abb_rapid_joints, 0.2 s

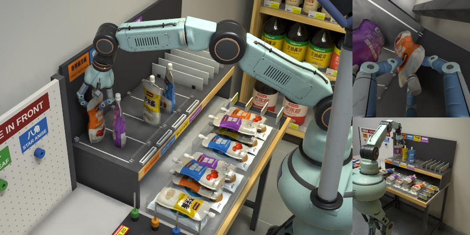R joints -20 51 44 -8 65 22, 690 229 317, 26 0 -97, 97 1 26, 41, tips 0 -28 146, 25 14 147, -24 14 146. Torso joints 305. Base. Camera -100 1261 1214, 34 -72 -60, -89 -46 4
MoveAbsJ [-20.2,51.2,44.4,-7.8,65.2,21.6], vmax, fine, tool0;
g_MoveTo 40.7;
Set_thumb [0.0,-28.2,146.4];
Set_index [24.7,14.1,146.6];
Set_middle [-24.5,14.5,146.4];
Set_torso [304.6];
Set_base [0.0,0.0,0.0];

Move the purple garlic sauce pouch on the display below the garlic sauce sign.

MoveAbsJ [-20.2,51.0,43.8,-7.8,65.9,21.5], vmax, fine, tool0;
g_MoveTo 40.5;
Set_thumb [0.0,-28.5,146.5];
Set_index [24.5,14.1,146.4];
Set_middle [-24.4,14.6,146.3];
Set_base [0.0,-0.1,0.0];
